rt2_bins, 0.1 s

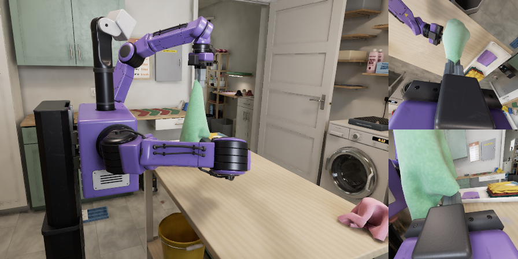R 435 46 1043, -23 94 24, 97 23 0, 2. L 418 40 1271, 0 0 -100, -37 93 0, 5. Base. Camera -8 -959 1357, 37 90 -24, 93 -37 2

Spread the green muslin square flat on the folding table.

0 128 128 128 128 128 128 254 128 128 128 128 128 128 255 128 128 128
